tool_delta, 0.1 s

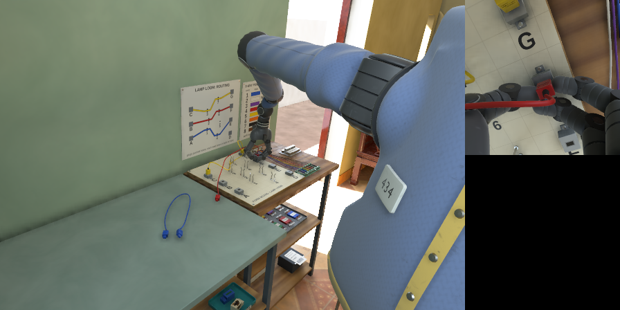R 155 652 1475, -6 100 6, 94 4 35, 0, tips 0 -13 157, 15 19 160, -15 -1 158. Base. Camera 684, 2 40 92, 100 -5 0

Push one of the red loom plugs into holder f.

R500500498500500500500t500502499i500497499m500502501
